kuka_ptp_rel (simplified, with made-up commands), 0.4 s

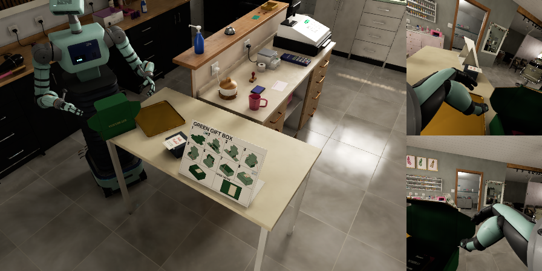R joints 1 19 3 126 63 -58 40, 446 -182 1056, 38 71 -60, 90 -13 42, 45, tips 13 11 105, 17 68 106, 4 70 106. L joints 4 20 4 124 59 -68 78, 466 206 1054, 37 -80 -46, -91 -42 0, 43, tips 13 -12 105, 17 -68 105, 4 -68 105. Torso joints 343. Base. Camera 2054 -368 2113, -64 40 -65, 55 84 -2

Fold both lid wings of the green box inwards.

R: PTP_REL {A1 3.34, A2 1.10, A3 5.61, A4 -3.98, A5 4.62, A6 -10.64, A7 24.12}
R: GRIP(44.2)
R: SET_thumb({thumb_x 0.2, thumb_y 0.2, thumb_z 0.0})
R: SET_index({index_x 0.0, index_y 0.6, index_z 0.0})
R: SET_middle({middle_x 0.0, middle_y -1.4, middle_z 0.0})
L: PTP_REL {A1 4.94, A2 -1.84, A3 -2.19, A4 -6.76, A5 -2.52, A6 2.17, A7 -2.01}
L: GRIP(43.8)
